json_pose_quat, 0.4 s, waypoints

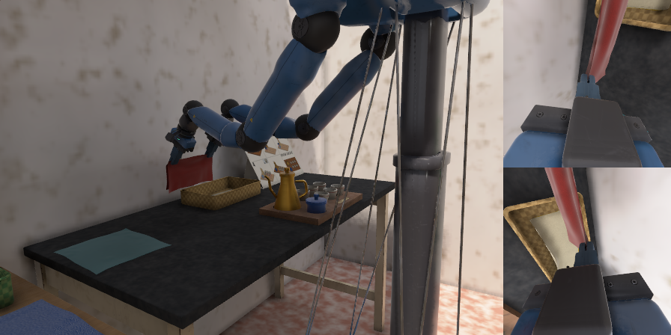R 744 -104 1012, 55 0 -83, 83 0 55, 2. L 744 92 1013, 55 0 -84, -84 1 -55, 2. Base. Camera -382 1100 1255, 59 -78 -18, -80 -60 -3
{"right": {"position": [0.744, -0.104, 1.012], "rotation": [0.203, 0.675, 0.679, 0.205], "gripper": 0.002}, "left": {"position": [0.744, 0.092, 1.013], "rotation": [0.202, -0.673, 0.682, -0.203], "gripper": 0.002}, "base": [0.000, 0.000, 0.000]}

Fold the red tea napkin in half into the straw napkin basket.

{"right": {"gripper": 0.000}, "left": {"position": [0.744, 0.093, 1.013], "rotation": [0.202, -0.673, 0.682, -0.204], "gripper": 0.000}, "base": [0.011, -0.102, 0.000]}
